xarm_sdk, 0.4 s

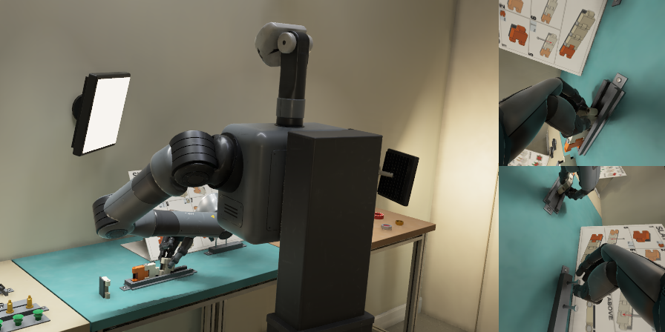R 620 -155 900, 36 -9 -93, 22 97 -1, 16, tips 17 30 123, 25 63 124, 6 62 125, -13 40 67. L 485 82 888, -9 53 -84, -100 -7 6, 12, tips 17 -31 123, 25 -61 125, 6 -59 125, -14 -43 56. Camera -1004 782 1504, 82 -53 -19, -53 -84 6
right.set_servo_cartesian([620.5, -154.9, 900.3, -179.7, 21.5, 167.2])
right.set_gripper_position(143)
right.move_thumb(16.9, 30.0, 123.2)
right.move_index(25.0, 63.3, 124.5)
right.move_middle(5.6, 62.0, 124.5)
right.move_ring(-13.1, 40.4, 66.6)
left.set_servo_cartesian([484.9, 81.7, 888.4, 175.6, 32.4, -88.4])
left.set_gripper_position(111)
left.move_thumb(16.8, -31.2, 123.1)
left.move_index(24.8, -61.4, 124.6)
left.move_middle(5.6, -59.0, 124.9)
left.move_ring(-13.5, -42.6, 56.5)

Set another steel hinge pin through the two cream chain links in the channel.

right.set_servo_cartesian([620.0, -154.7, 893.9, -179.6, 21.6, 167.2])
right.set_gripper_position(46)
right.move_thumb(16.6, 34.1, 123.2)
right.move_index(24.8, 56.5, 124.5)
right.move_middle(5.6, 54.3, 124.5)
right.move_ring(-13.2, 40.2, 66.1)
left.set_servo_cartesian([484.3, 83.9, 882.3, 175.5, 32.4, -88.4])
left.set_gripper_position(0)
left.move_thumb(18.1, -40.0, 121.0)
left.move_index(24.8, -57.3, 122.9)
left.move_middle(5.6, -53.9, 122.7)
left.move_ring(-13.4, -42.2, 56.8)
